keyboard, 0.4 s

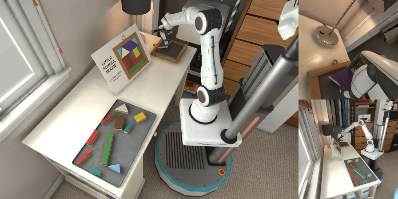R 147 915 1282, 20 98 3, -20 1 98, 44, tips 22 21 177, 22 109 178, 9 64 89, -14 60 80, -31 60 72. Base. Camera 1760, 2 79 61, 100 -3 0

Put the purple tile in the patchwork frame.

> a1 s1 x15
